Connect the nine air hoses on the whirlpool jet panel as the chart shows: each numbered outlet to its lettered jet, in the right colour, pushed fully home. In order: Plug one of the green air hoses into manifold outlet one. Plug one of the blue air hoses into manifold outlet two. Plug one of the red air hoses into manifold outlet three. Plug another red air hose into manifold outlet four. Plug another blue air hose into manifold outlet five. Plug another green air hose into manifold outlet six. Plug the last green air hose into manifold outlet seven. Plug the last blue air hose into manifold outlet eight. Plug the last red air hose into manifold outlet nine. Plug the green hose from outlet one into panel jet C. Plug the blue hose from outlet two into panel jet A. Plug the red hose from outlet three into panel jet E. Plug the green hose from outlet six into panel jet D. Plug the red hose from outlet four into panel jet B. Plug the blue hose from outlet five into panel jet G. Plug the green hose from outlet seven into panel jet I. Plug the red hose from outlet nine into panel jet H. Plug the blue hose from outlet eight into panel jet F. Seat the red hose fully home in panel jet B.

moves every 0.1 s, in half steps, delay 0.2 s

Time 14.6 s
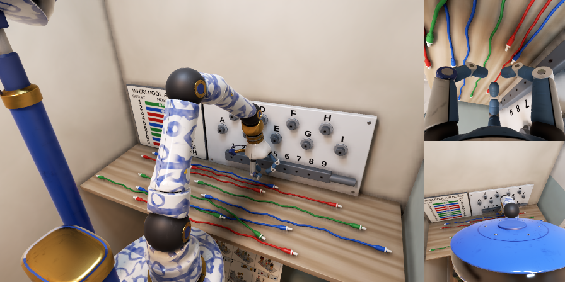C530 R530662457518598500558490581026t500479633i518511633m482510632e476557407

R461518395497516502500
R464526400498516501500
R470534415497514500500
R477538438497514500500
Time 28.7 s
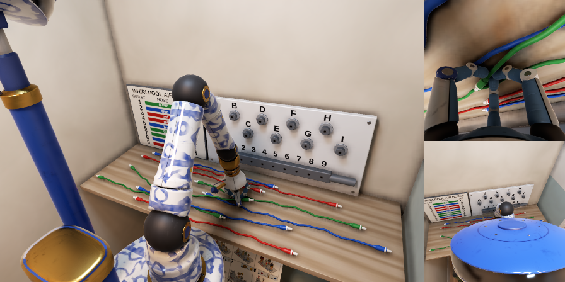C530 R508695462515598508499492600005t500480633i506501635m494502634e477565418

hold
Rm515493488
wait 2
R496490505i483493486m515493487
R491476509500498500500
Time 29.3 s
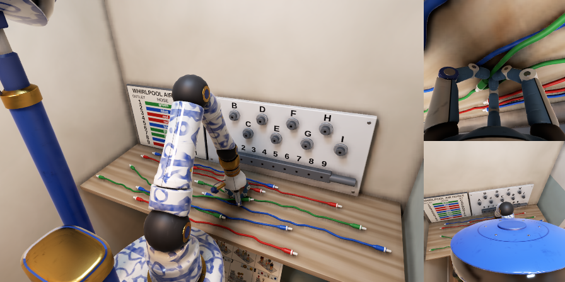C530 R509695462515598508499492600002t500483632i505501633m495501633e477565418

R480462517500490500500m516492487
R468456528500480500500t500511493
R460462534497466500500
R457470539497452500500m516492486
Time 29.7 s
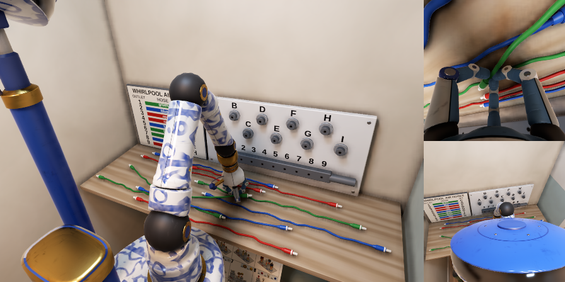C530 R506690464515598509495492600002t500483632i505501633m495501633e476562415

R458474541497446500500
R457478543497446500500
R459482545497448500500
R463482547499448498500
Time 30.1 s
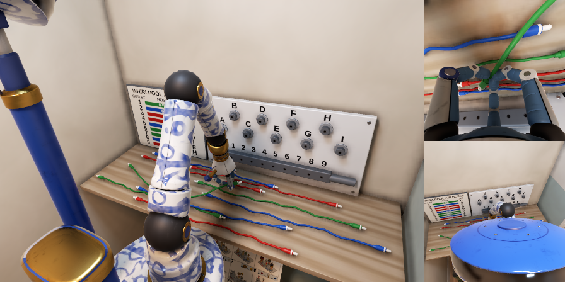C530 R497682473512599512463494593002t500483632i505501633m495501633e474560413

R471480548499448498500
R482482553499448498500
R507490550500448497500
R528498542502450499500
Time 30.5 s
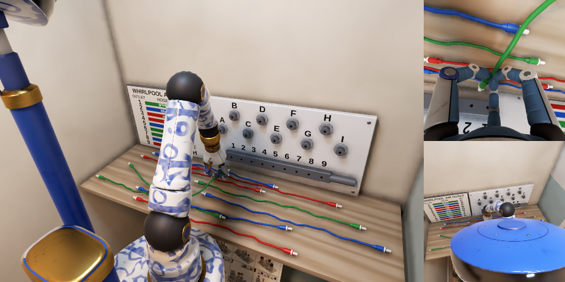C530 R489678483509599514429497571002t500483632i505501633m495501633e475561415

R528504529502462499500
R521506519502476499500
R510504510502488499500
hold
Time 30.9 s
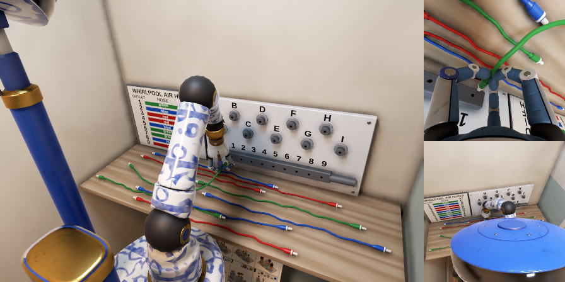C530 R492677492505599516409498541002t500483632i505501633m495501633e482566418

hold
hold
hold
R501498504502506499500
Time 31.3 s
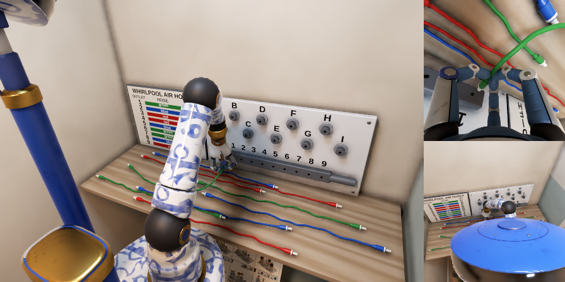C530 R493678494505598517407499536002t500483632i505501633m495501633e484567418

R500498507503514498500
R500498507503516498500
R500498507503514498500
R501498504502510499500
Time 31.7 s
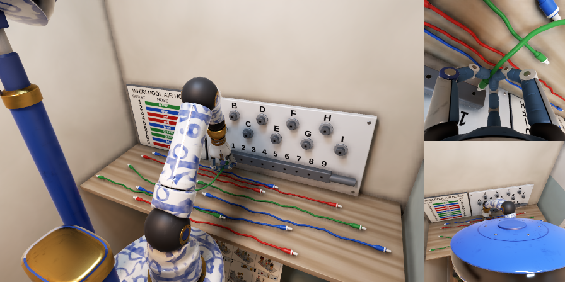C530 R494678494506598518408499539002t500483632i505501633m495501633e482567419

hold
hold
hold
hold
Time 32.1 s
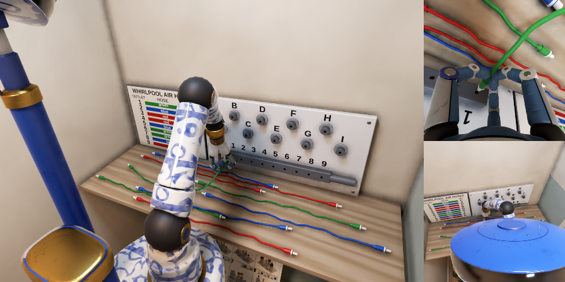C530 R493677496509598519412499548002t500483632i505501633m495501633e481567419

hold
hold
hold
hold
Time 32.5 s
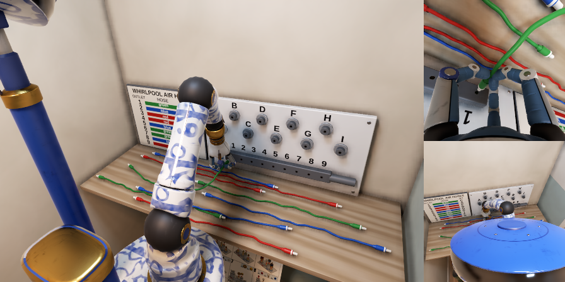C530 R494677496509598519412499548002t500483632i505501633m495501633e481567419

R502502506502500499500
R505504514
R506504515
R508502514502498499500
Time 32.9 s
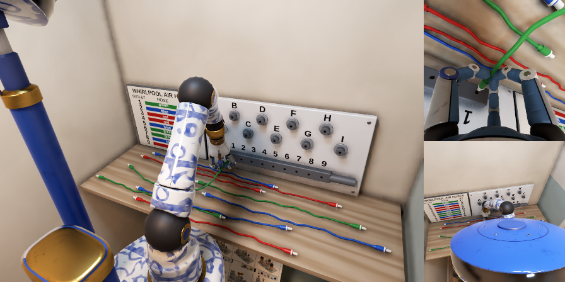C530 R494678496509598519412499548002t500483632i505501633m495501633e481567420

R508500514
R508500514
R508500514
R508498514
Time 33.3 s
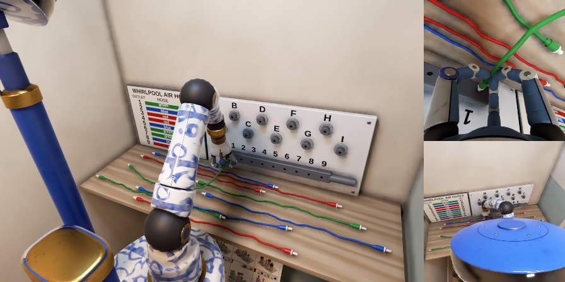C530 R495678500510598520412499547002t500483632i505501633m495501633e482569422

hold
hold
hold
hold
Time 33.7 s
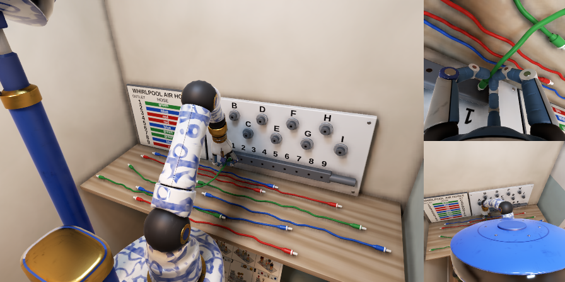C530 R496678502510598520412499547002t500483632i505501633m495501633e482570423

R509500513t500516489i477489478m522489479
R514500522t500519486i474487472m525487473
R514500527t500519486
R516500528m525487473
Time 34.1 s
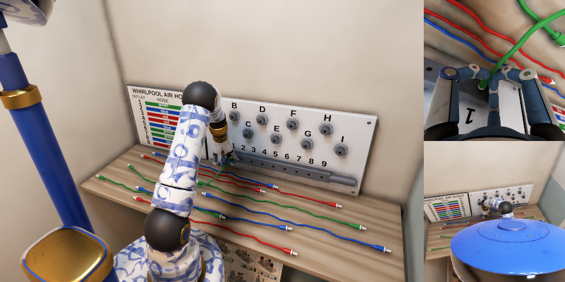C530 R497678503510598520412499547001t500484632i505501633m495501633e483571424

R515502524
R516500525
hold
R515500521
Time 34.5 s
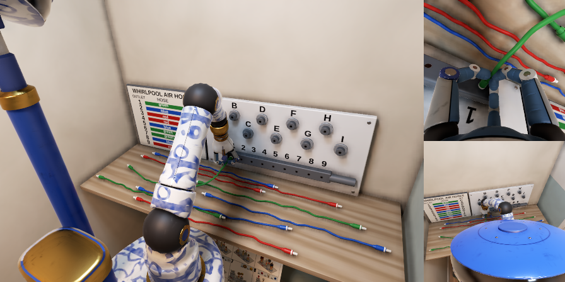C530 R498678504510598519412499547001t500485631i505501633m496501633e483573425

R508500507
R498500494
R498500494
hold
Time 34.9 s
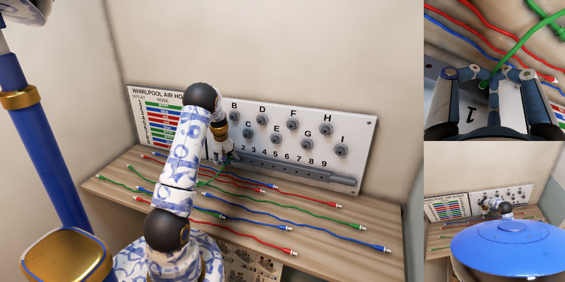C530 R498678504510597520412499547001t500485631i505501633m496501633e483572425

hold
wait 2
Rt500513491i482492482m517491482
Rt500503497i499501494m500501494
Rt500495500i512509499m488508499
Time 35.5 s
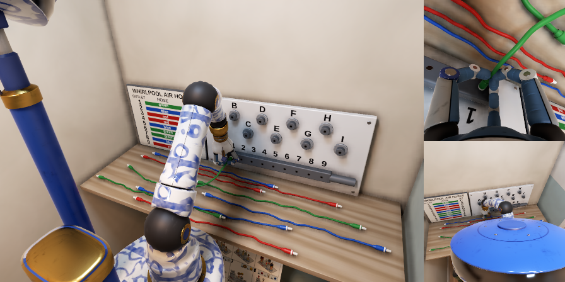C530 R497678503510597520412499547001t500485632i505501633m496501633e483571424

Rt500494501i514509500m486509500
Rt500494502i515508501m486508502
Ri507504501m493504502
Rt500500501i502501501m493503503
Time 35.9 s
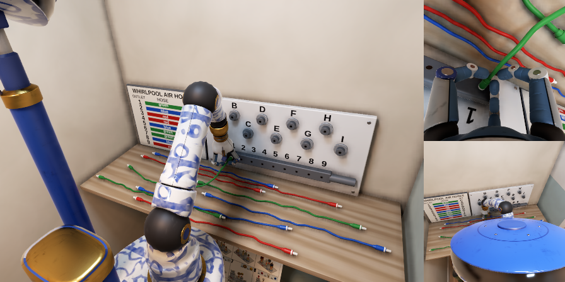C530 R498678503510597520412499547019t500480632i515509632m487508630e483571424

Ri499499501
Rt500501500m493502503
hold
Rm493502503
Rm492502503
R501498502
R499488496498502501500m492502503
R500476483500506503500m492502503
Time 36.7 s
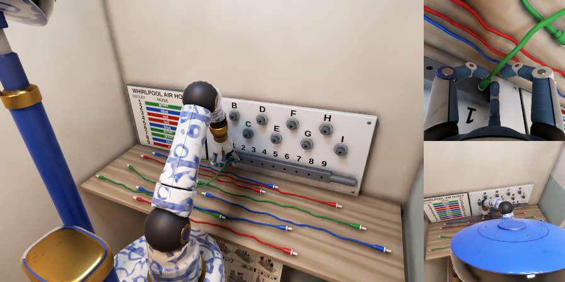C530 R497678503510597520412499547025t500479633i518510633m484510632e483571424

R509462454500520503500
R520454429498534504500m502499499
R534462408498544507500m505499498
R549474397498548507500
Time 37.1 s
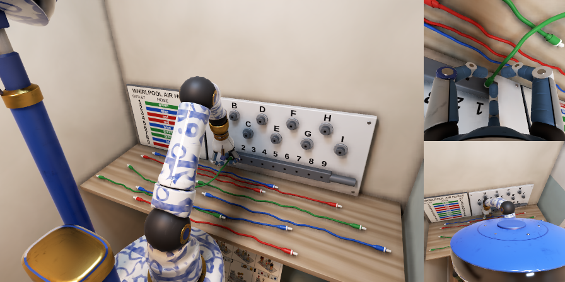C530 R499672496510598520417497556030t500479633i518510633m476512635e482566419

R557482392498550507500m503499499
R562486388499552506500
R564492391498552504500
R564496391498552504500
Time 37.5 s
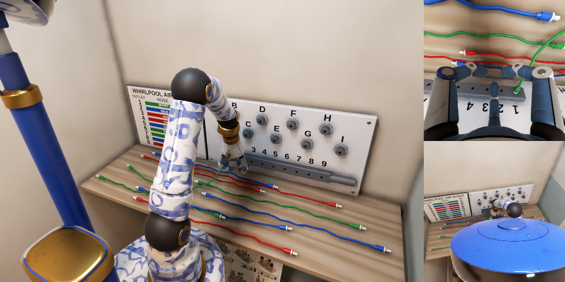C530 R510666473512598515443494582027t500479633i518510633m481511633e480557404

R565500393498552504500
R567504392500552503500
R567508394498552501500
R563514400498552501500
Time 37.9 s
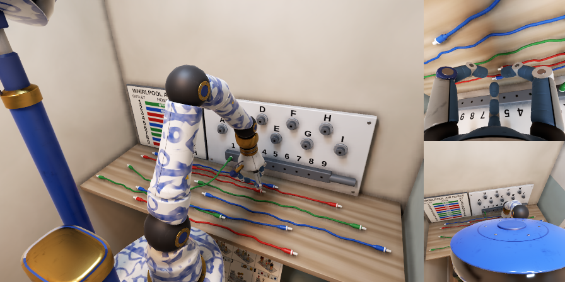C530 R524666449514598511479492597026t500479633i518510633m481511633e479552393

R555524413500552500500
R543532429502548499500
R527530456500536497500
R510524480499522498500
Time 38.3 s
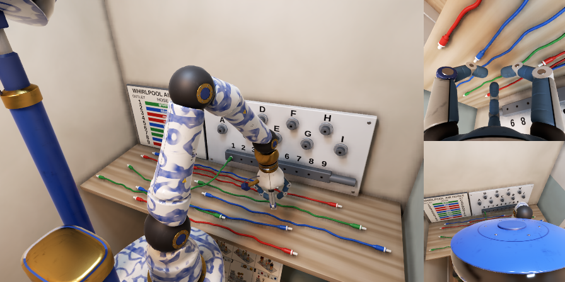C530 R538670428516599506519491598026t500479633i518510633m481511633e481551389

R504514495
R502506499500502500500
hold
hold
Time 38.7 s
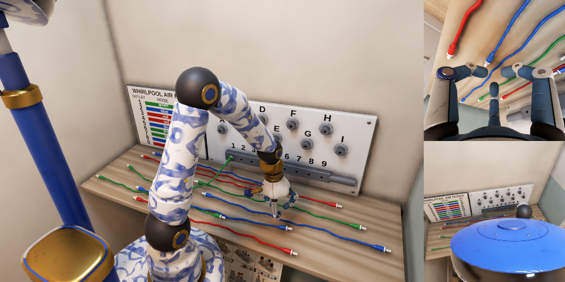C530 R540675424517598503532491594026t500479633i518510633m481511633e484553390

R495512504499502498500
R490528507
R490548510500502500500
R489564508500504500500
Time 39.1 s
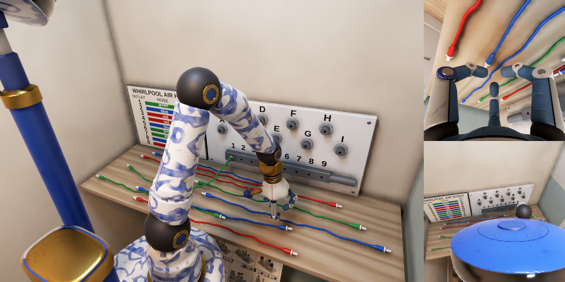C530 R540677424518598503533491594026t500479633i518510633m481511633e485553391

R492564506500504500500
R495556504
R497540500
R499522498
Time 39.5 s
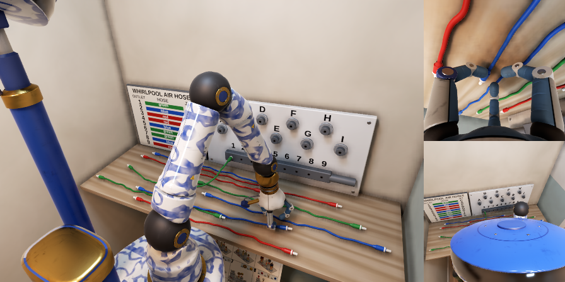C530 R538690426517598502536492593026t500479633i518510633m481511633e490558400

R500508500
R500502500
hold
Rt500502500i497499500m503499500
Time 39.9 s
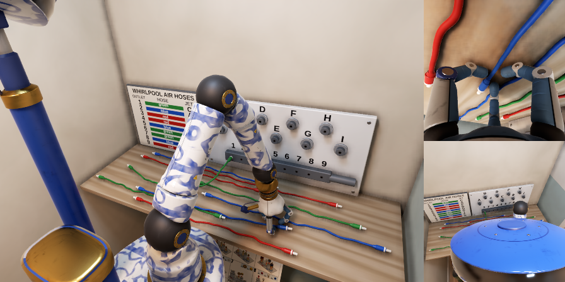C530 R538695426517598502536491593026t500479633i518510633m481511633e494562403

Rt500504500i495498500m505497500
Rt500504500i495498500
Rt500504500i495497500m505497500
Rt500504500i495497500m505497500
Rt500504500i495497500m505497500
Rt500504500i495497500m505497500
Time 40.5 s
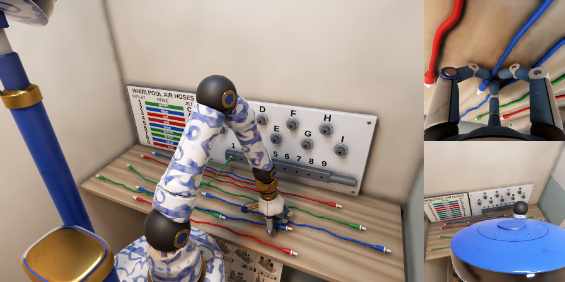C530 R538695426517598503536491593017t500483633i514508633m485508633e494562403

Rt500505499i495497499m505497499
Rt500505499i495496499m506497499
Rt500501499i494496499m506497499
Rt500504497i496497496m505497496
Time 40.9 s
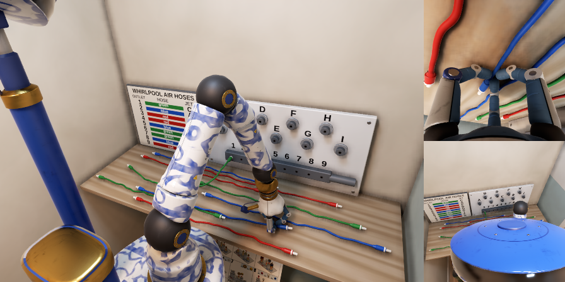C530 R538695426517598503536491593008t500486634i509506634m490505634e494562403

Rt500509495i490494492m510494492
Rt500512492i487492488m514492488
hold
hold
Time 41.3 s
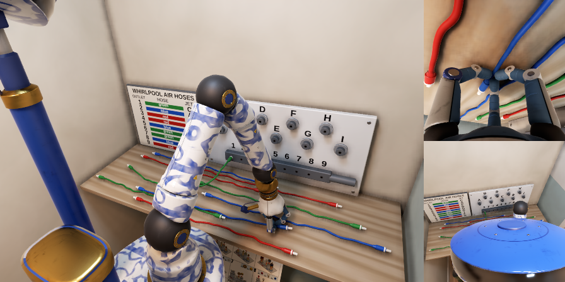C530 R538695426517598503536491593005t500487634i507505634m492505634e494562403

Rt500511492
Rt500512492i487491488
Rm511492489
Ri487490488
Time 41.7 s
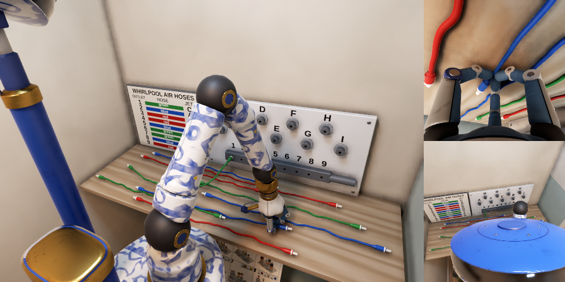C530 R538695426517598503536491593002t500487634i507506633m495505633e494562403

hold
R500498500t500513491i486490487m512491488
R500486503
R496470508500498500500i486489487
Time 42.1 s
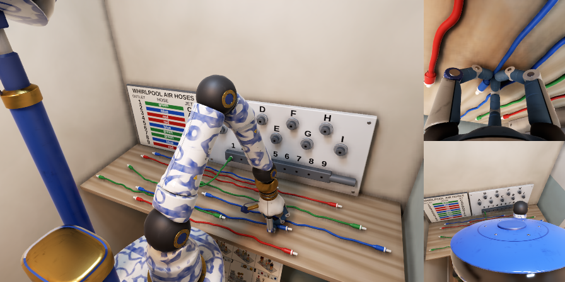C530 R538695426517598503536491593002t500488634i506506633m495505632e494562403

R484454522498484501500
R472444540498470501500
R462450557498458501500
R454462569497448502500
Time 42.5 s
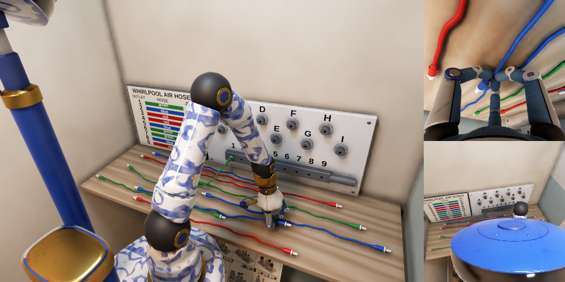C530 R536689428517598503531492595002t500488633i506506633m495505632e490558400

R449472577497446502500e478494507
R447478581498446501500
R447484581500444500500
R449488579499444498500
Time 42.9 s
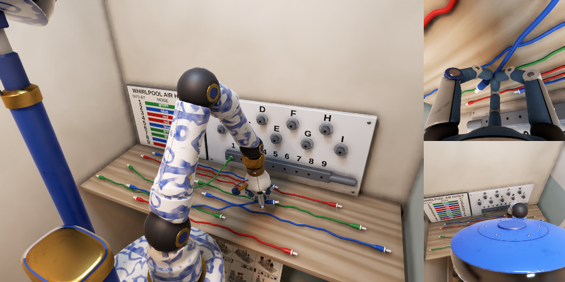C530 R528680441515599506500494600002t500488633i506506633m495505632e483555398

R450490581499446498500
R450492584502446499500
R454494586502446499500
R458498585500444497500
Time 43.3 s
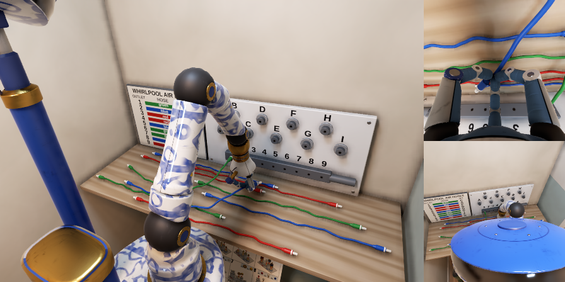C530 R514676461512599511454496588002t500488633i506506633m495505632e482556403

R467506584502444496500
R480510574504448495500
R493512552503462498500
R501512532503478498500
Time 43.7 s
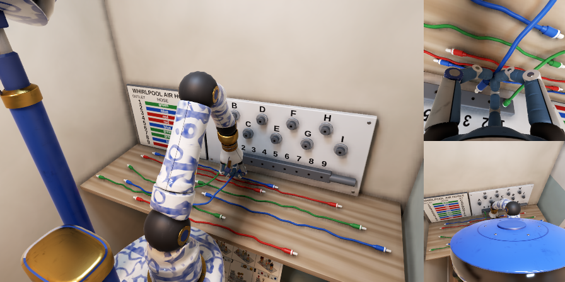C530 R505676478509599515424497565002t500488633i506506633m495504632e484561411

R505506514
R502500503502498499500
hold
R500500500
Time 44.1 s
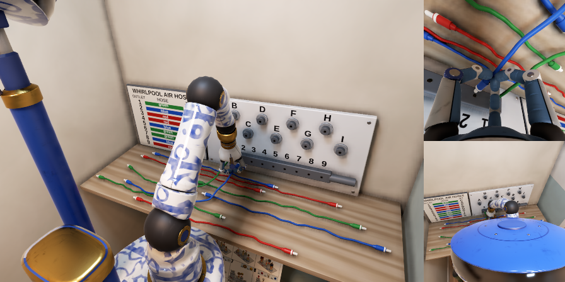C530 R504678489508598518410499544002t500488633i506506633m495504632e487566415

hold
hold
hold
R503496508495492504500
R507494517488486507500
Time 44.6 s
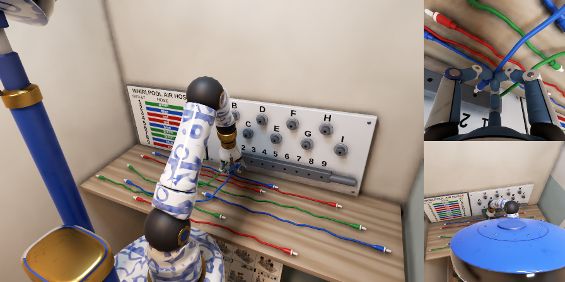C530 R504678489508598518410499544002t500488633i506506633m495504632e487566415

R511496519486484508500
R512496516489484508500
R507496510494490505500
hold
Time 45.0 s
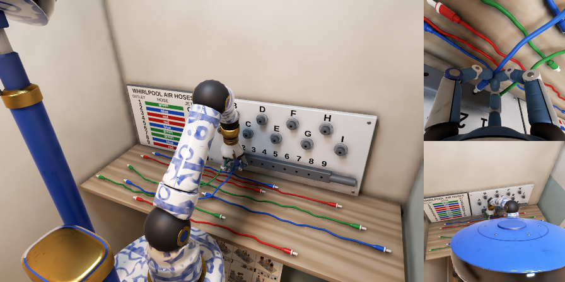C530 R505678491503599512407498537002t500488633i506506633m495504632e491569418

hold
hold
hold
hold
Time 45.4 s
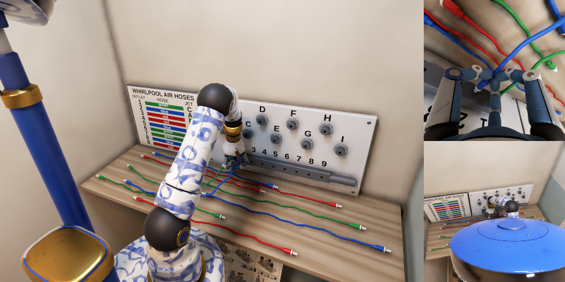C530 R506677492500600509405497532002t500488633i506506633m495504632e493572419

hold
hold
hold
hold
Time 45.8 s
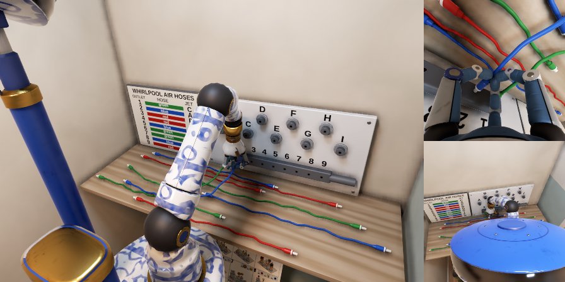C530 R506677492500600509405497533002t500488633i506506633m495504632e493572419

hold
hold
R501500502
R501502504
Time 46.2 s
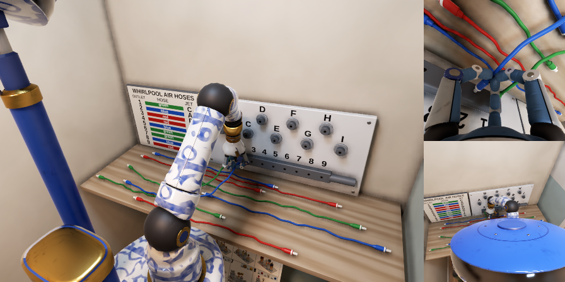C530 R506677492500600509405497533002t500488633i506506633m495504632e493572419

R500502507
R504500509
R507498510
R505498511
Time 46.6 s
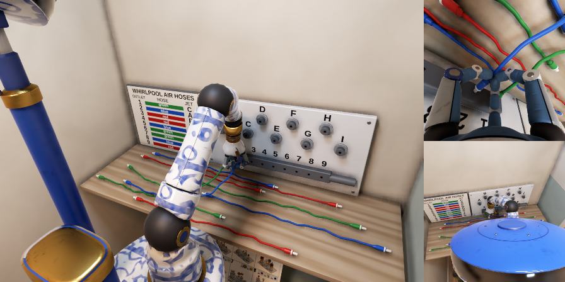C530 R506678493500600509405497533002t500488633i506506633m495504632e493572420

R504498509
hold
Rm513491488
R504500505
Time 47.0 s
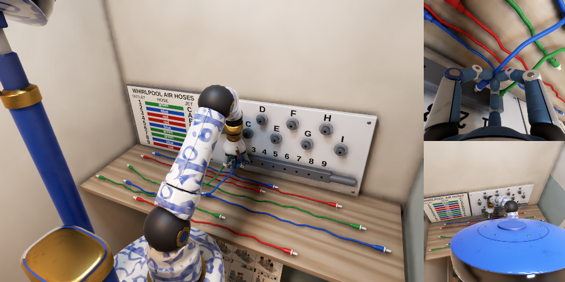C530 R507677495500600509406497533002t500488633i506506633m495504632e493573421

R505500506t500515489i484488484m515490485
R509500516t500520484i478484475m521486476
R514500522t500521483i477484474m522486475
R517498530500500497500
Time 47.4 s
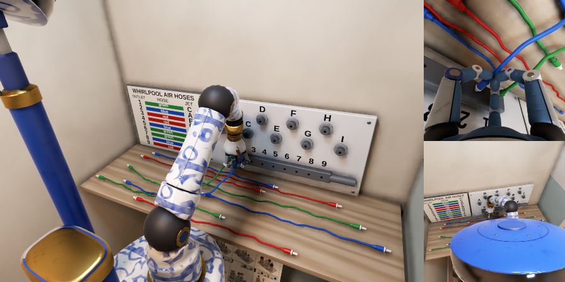C530 R507678495500600509406497533002t500488633i506507633m495504632e493574421

R520498535i477483474
R519500536
R519500533
R520500535
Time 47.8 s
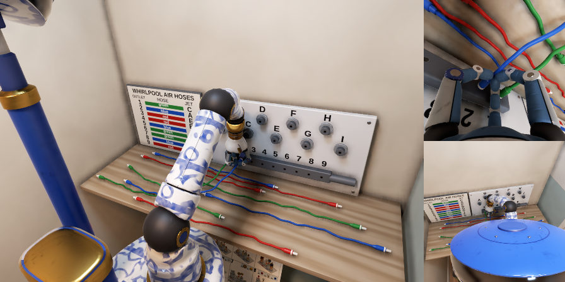C530 R509678498501600508406498533001t500489633i505507633m495504632e494577424

R518500531m522485475
R503506508498500501500 B500500500
hold
hold
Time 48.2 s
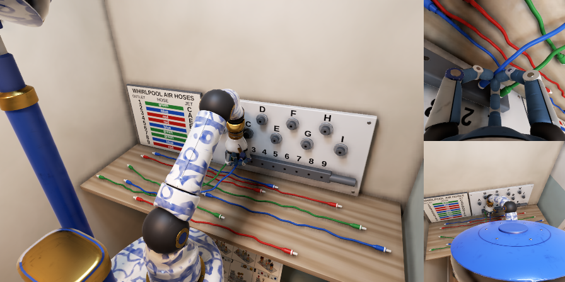C530 R509677498501600508405498533001t500489633i506507633m496505632e494578424

hold
hold
R508502514
R507502512
